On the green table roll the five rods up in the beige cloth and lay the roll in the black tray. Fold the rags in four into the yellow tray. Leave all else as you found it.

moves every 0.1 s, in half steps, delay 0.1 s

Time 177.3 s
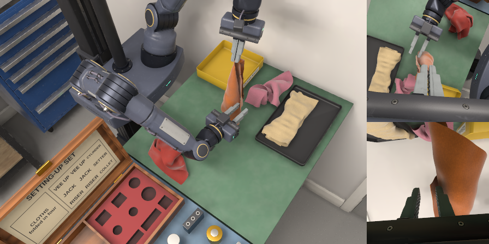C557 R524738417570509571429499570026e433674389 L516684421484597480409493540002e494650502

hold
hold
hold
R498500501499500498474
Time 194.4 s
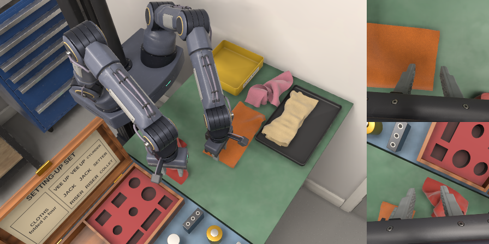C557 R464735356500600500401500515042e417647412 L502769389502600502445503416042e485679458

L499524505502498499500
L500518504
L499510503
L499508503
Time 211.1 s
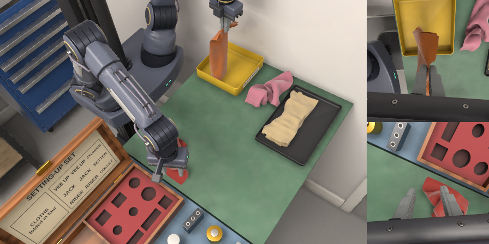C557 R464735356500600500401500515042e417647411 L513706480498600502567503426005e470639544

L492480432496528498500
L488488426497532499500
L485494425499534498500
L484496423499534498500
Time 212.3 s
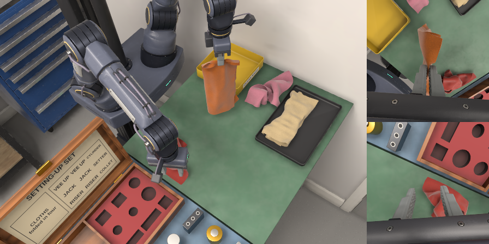C557 R464736356500600500401500515042e417647412 L505701431500600501501501400005e479642505

L481500425497534499500
L481502425499532498500
L478506425500532500500
L476510426500532500500
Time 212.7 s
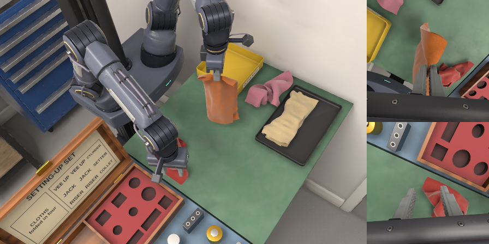C557 R464736356500600500401500515042e417647412 L502701418500600501481501402005e480645495

L474512427500530500500
L474510427497530499500
L473512425498530501500
L476510433500528500500
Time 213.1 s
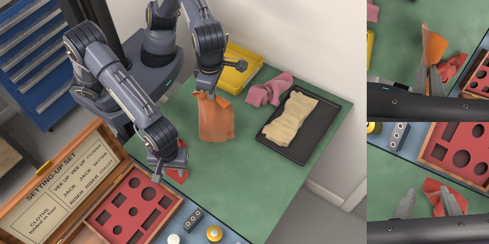C557 R464736356500600500401500515042e417647412 L497704402500600500460500408004e479653479

L483508456500518500500
L493502485
hold
hold
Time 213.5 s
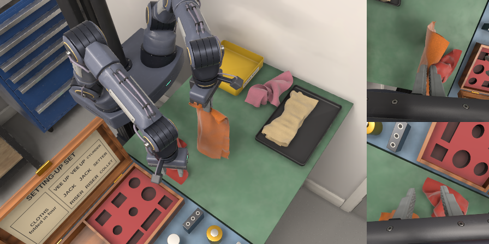C557 R464736356500600500401500515042e417647412 L494705394500600501451500413004e477660469

hold
L499498503500502500500
L498502492499506498500
L489508467499516498500
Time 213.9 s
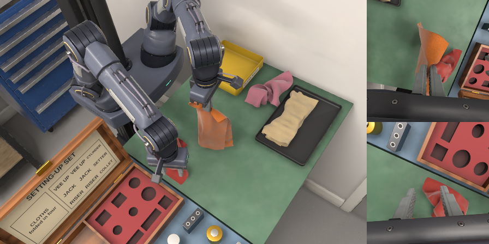C557 R464736356500600500401500515042e417647412 L494705394500600500450500413004e477660469

L483516452500520500500
L484524458500518500500
L494530478500514500500
L503532498
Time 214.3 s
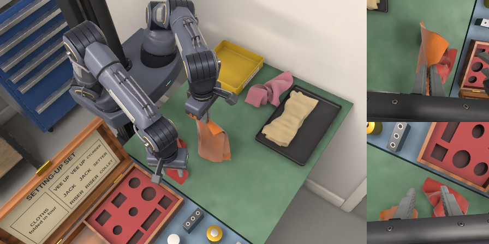C557 R464736356500600500401500515042e417647412 L491710385500600501439501421004e475670459

L513534513
L518534526
L522534533
L524532537
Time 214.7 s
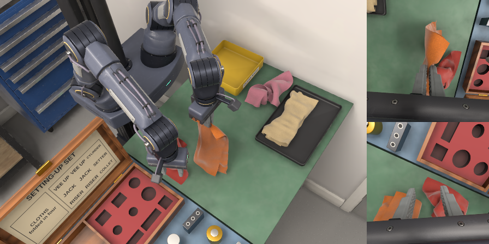C557 R464736356500600500401500515042e417647412 L494716388500600501438501421004e477667463

L525532538
L525536538
L528538539
L528538539
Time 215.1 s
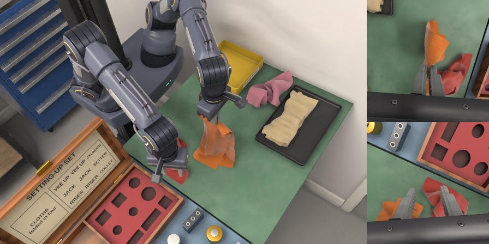C557 R464736356500600500401500515042e417647412 L500724395500600500438501421004e482661470

L527538537
L527540537
L528540539
L528540539
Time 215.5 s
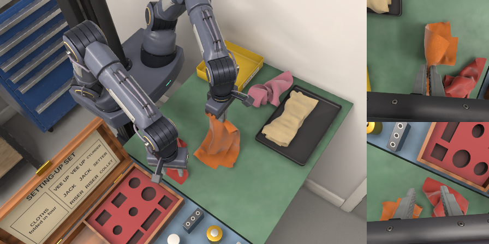C557 R464736356500600500401500515042e417647412 L506732402500600501439501421004e486659476

L528538539
L527540537
L527540537
L525542538
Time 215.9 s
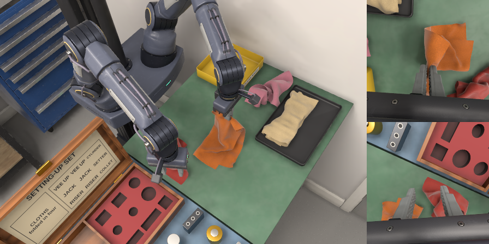C557 R464736356500600500401500515042e417647412 L511741409500600501438501421004e490658480

L525540538
L525538538
L528538539
L527536537
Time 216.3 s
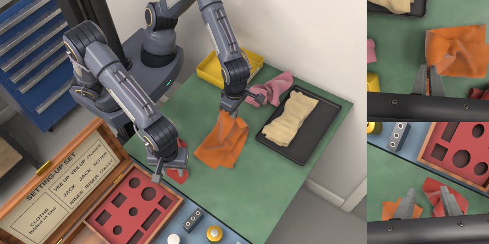C557 R464736356500600500401500515042e417647412 L517749417500600501438500421004e493658484

L526532536
L526530536
L526530536
L525530534
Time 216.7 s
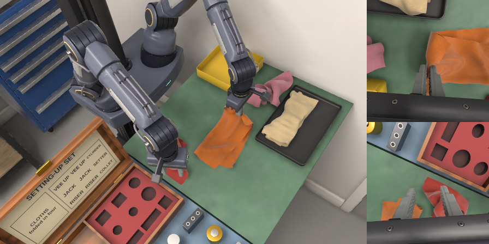C557 R464736356500600500401500515042e417647412 L523757424500600500438500421004e497659487

L523528535
L523526535
L522520533
L524516532
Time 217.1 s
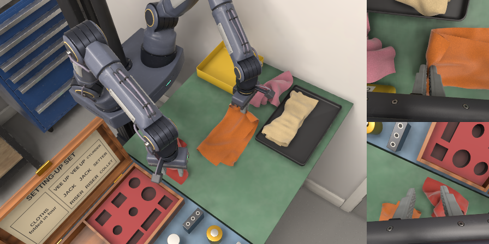C557 R464736356500600500401500515042e417647412 L529763431500600500439500421004e501660490

L520512530
L518508526
L514504520
L509502515
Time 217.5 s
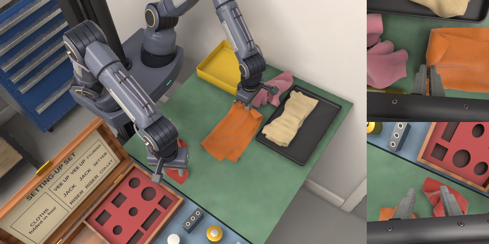C557 R464736356500600500401500515042e417647412 L532765436500600500438500421004e502660492

L506502510
hold
hold
hold
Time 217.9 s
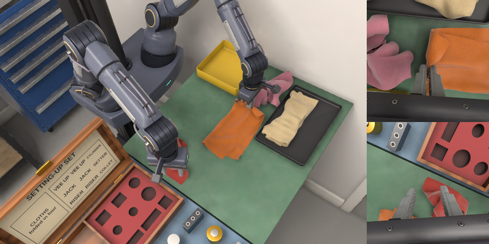C557 R464736356500600500401500515042e417647412 L534766437500600500439501421004e503660493

hold
R506504510500504500500
R516512518500510500500
R531522532500516500500
R541530541500522500500
R552538551500526500500
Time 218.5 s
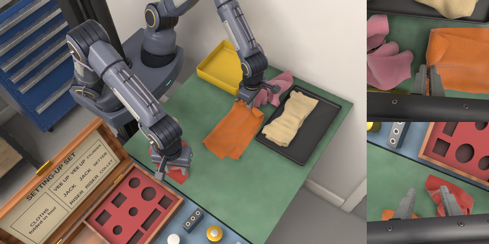C557 R469739361500600500403500523042e421648414 L534766437500600501439501421004e503660493

R554540551500528500500
R556542555500528500500
R556542555499528498500
R557542556499528498500
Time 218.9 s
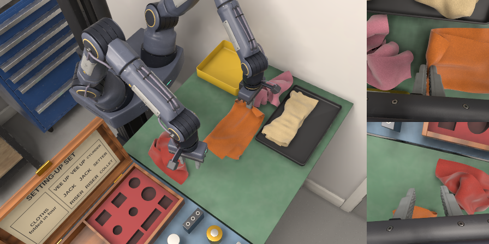C557 R479746369500600500408500539042e428650417 L534766437500600501438501421004e503660493

R556540555500528500500
R556542555500528500500
R552542551500526500500
R546540545499522498500
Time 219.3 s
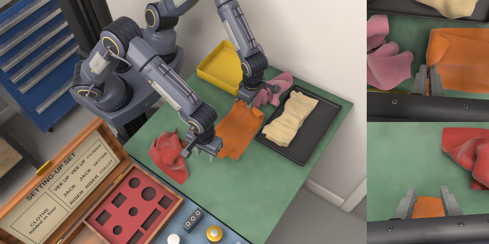C557 R491755380499600500417499556042e439655422 L534766437500600500438501421004e503660493

R534536533499516498500
R522532522
R515532514
R510530508
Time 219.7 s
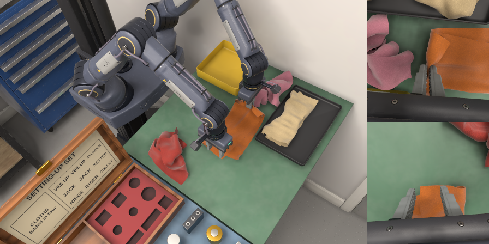C557 R499763388500600499425500566042e446660426 L534766437500600500438500421004e503660493

R507528508
R504520507
R501512506
R499506503
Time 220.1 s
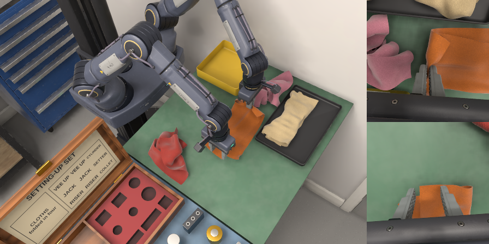C557 R501769389500600500425500566042e450664426 L534766437500600500438500421004e503660493

R498502501500502500500
hold
hold
hold
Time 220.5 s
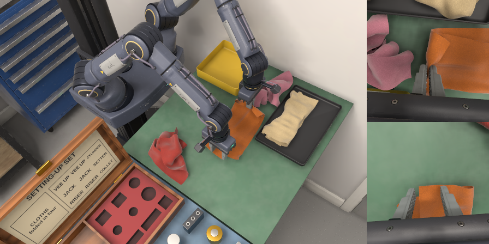C557 R501770390500600500425500566042e450664426 L534766437500600500438500421004e503660493

hold
R497498499
hold
R497498499
R497498499
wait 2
R500502500
R500508500
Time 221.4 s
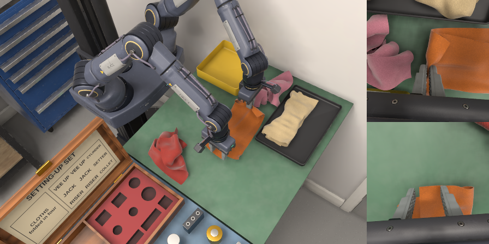C557 R501770389500600500425500567042e450664426 L534766437500600500438500421004e503660493

R501514502
R503516501502500499495
R503514501
R500512500
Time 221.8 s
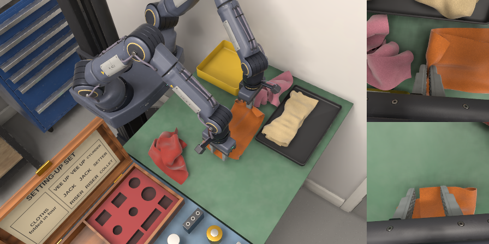C557 R502773389500600500425500567042e451666425 L534766437500600500438500421004e503660493

R498510501
R497508499
R497506499
hold
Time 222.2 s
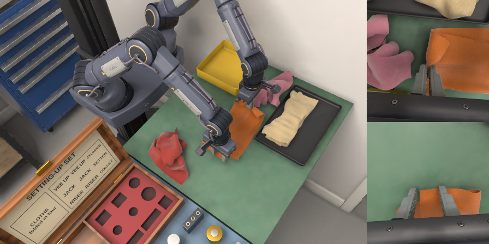C557 R502775389500600500425500567037e452667425 L534766437500600500438500421004e503660493

R498502501
hold
hold
R498502501498500501496
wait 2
R498502501499500498500
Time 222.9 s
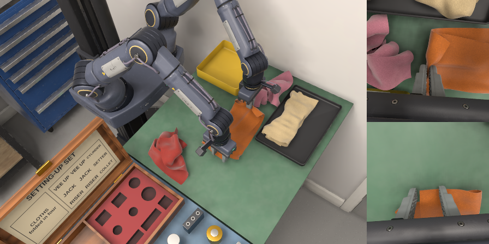C557 R502775389499600500425499566037e452667425 L534766437500600500438500421004e503660493

hold
R497502499499500498497
hold
hold
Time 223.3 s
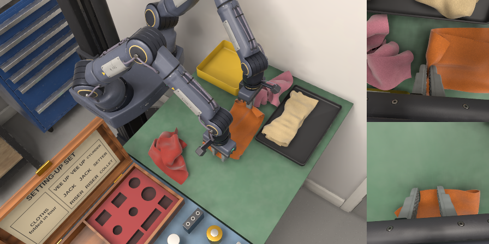C557 R502775389500600500425500566030e452667425 L534766437500600500438500421004e503660493

R500502500500500500497
hold
hold
R497502499
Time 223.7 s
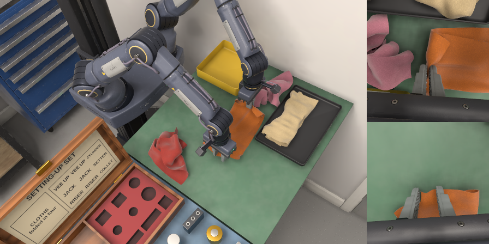C557 R502775389500600500425500566028e452667425 L534766437500600500438500421004e503660493

R497502499499500498495
hold
hold
hold
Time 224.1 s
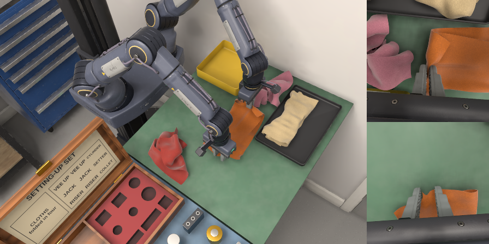C557 R502775389500600500425500566023e452667425 L534766437500600500438500421004e503660493

R498502501498500501495
hold
hold
hold
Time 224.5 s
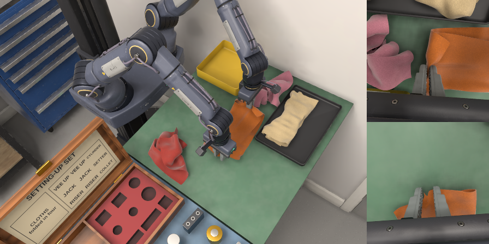C557 R502775389500600500425500566018e452667425 L534766437500600500438500421004e503660493

R497502499500500500495
hold
hold
hold
R498502501499500498496
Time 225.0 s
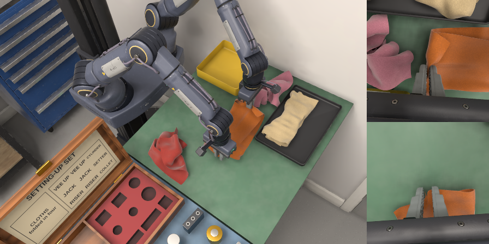C557 R502775389500600500425499566013e452667425 L534766437500600500438500421004e503660493

hold
hold
hold
R497502499500500500497
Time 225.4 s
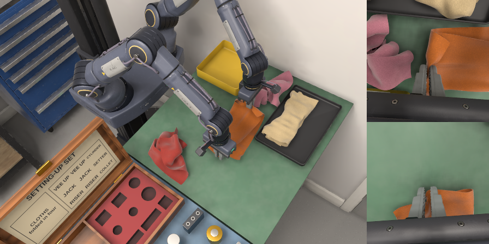C557 R502775389500600500425500566009e452667425 L534766437500600500438500421004e503660493

hold
R497502499500500500504
hold
R498502501498500501495
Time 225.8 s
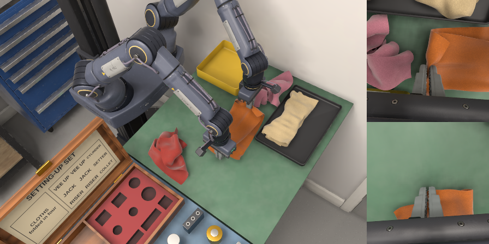C557 R502775389500600500425500566003e452667425 L534766437500600500439500421004e503660493

hold
hold
hold
hold
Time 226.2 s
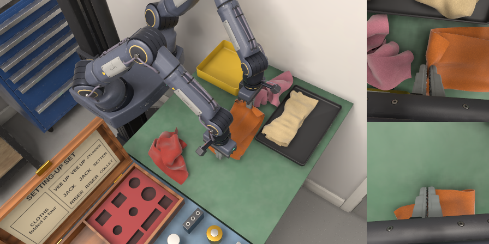C557 R502775389500600500425500566002e452667425 L534766437500600500438500421004e503660493

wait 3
R497500499
R497496499
R498490501
R501484502
R503482501
R504482500500498500500
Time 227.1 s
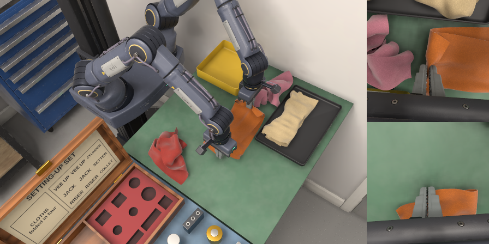C557 R502773389500600500425500566002e452666426 L534765437500600500438500421004e503660493

R507488500500494500500
R513492502500490500500
R515498502500490500500
R517498501500488500500
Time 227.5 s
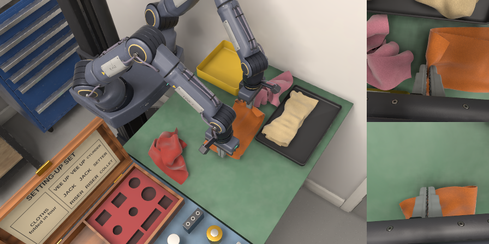C557 R504771389499600500422500563002e452666426 L534765437500600500438500421004e503660493

R516498500499488498500
R516498500501488497500
R517498501502488499500
R517498501500488500500
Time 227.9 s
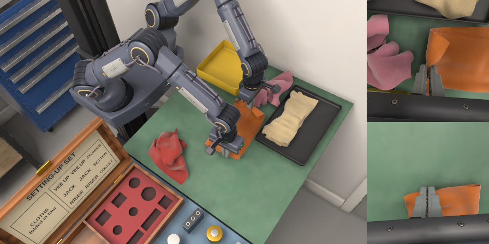C557 R508771389500600500417500556002e453668425 L534766437500600500438500421004e503660493

R514498501500490500500
R510498501500494500500
hold
hold
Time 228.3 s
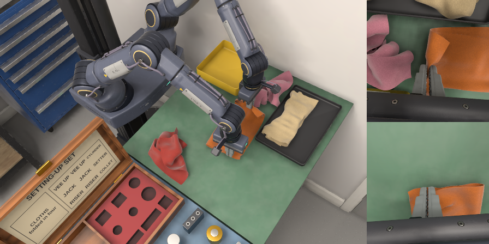C557 R511771389500600500414500551002e454671424 L534766437500600500438500421004e503660493

hold
R499498498
R500500493
R503500486
R505502485
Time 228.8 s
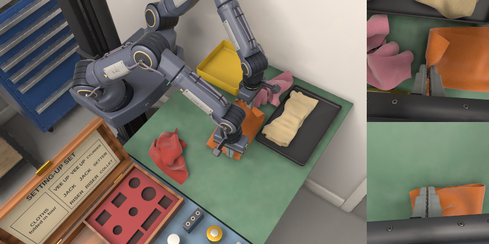C557 R511771388500600500414500551002e454671424 L534766437500600500438500421004e503660493

R506502487
R506502487
R509502488
R511504491
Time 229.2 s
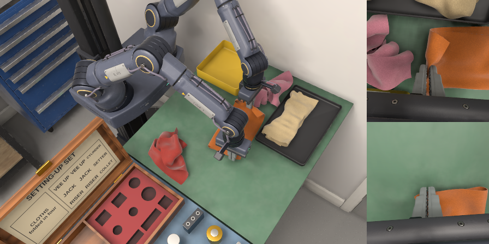C557 R513772385500600500414500551002e455673422 L534766437500600500438500421004e503660493

R509504495
R507502496
hold
hold
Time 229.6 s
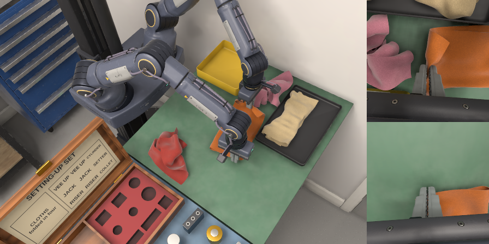C557 R515773384500600500414500551002e457676420 L534766437500600500438500421004e503660493

hold
hold
R498498501500500500510
R498498501500500500507
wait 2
R497500499500498500504
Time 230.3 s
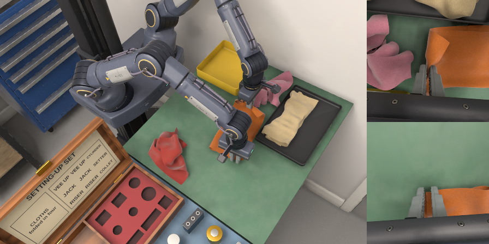C557 R515773384500600500414500551007e457676420 L534766437500600500438500421004e503660493

R497498499
hold
hold
R498496501499502498503
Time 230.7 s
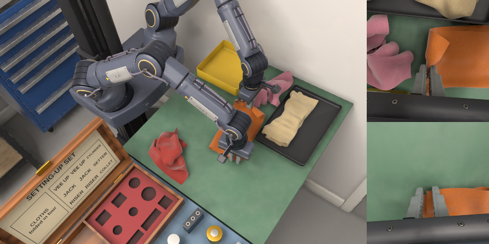C557 R515773383500600500414500550015e457676420 L534766437500600500438500421004e503660493

R496490498
R495482496500500500500
R493474492
R492466491
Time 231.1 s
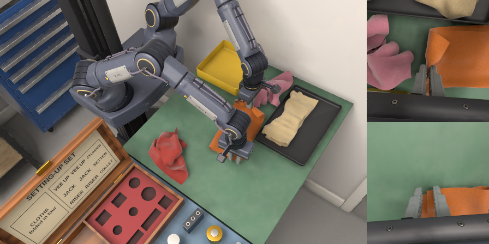C557 R515770383500600500414500551018e456675420 L534766437500600500438500421004e503660493

R486460488500498500500
R477460486500496500504
R465460477500492500500
R450460472500488500508
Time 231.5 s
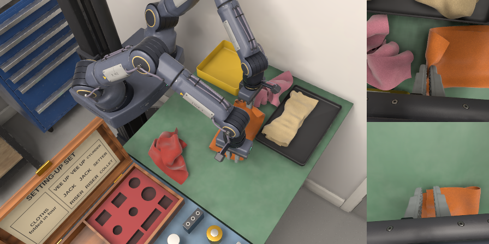C557 R512763380500600500413500549019e452669419 L534766437500600500438500421004e503660493

R440460466500486500500
R433458463500484500504
R432460464500484500500
R432460464500482500504
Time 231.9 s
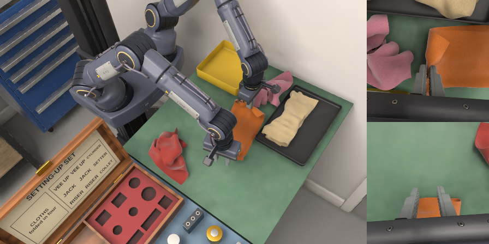C557 R500755373500600500408500540030e442661416 L534766437500600500438500421004e503660493

R432460464500482500500
R431458462500482500503
R433458463500484500500
R432460464499484503500
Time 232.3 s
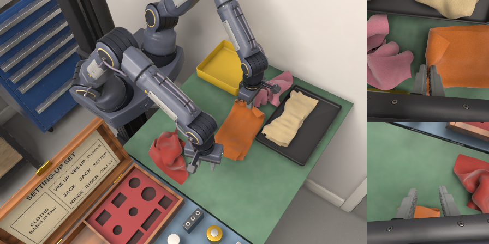C557 R488748366501600500404501529037e434655413 L534766437500600500438500421004e503660493

R435464467499484503500
R442466470500484500505
R456472477500488500500
R470482485
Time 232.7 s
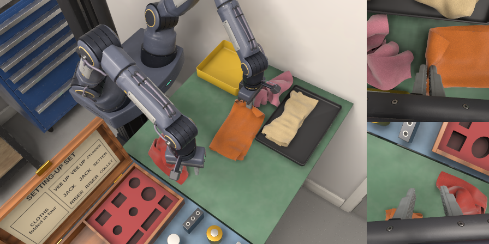C557 R475740359500600500402500518042e424650411 L534766437500600500439500421004e503660493

R484490493500498500500
R495496499500498500500
hold
hold
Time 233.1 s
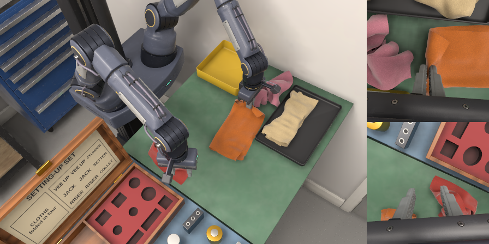C557 R471738357500600500401500515042e421649410 L534766437500600501439501421004e503660493

hold
hold
hold
R499498503
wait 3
L496494498
L492488495
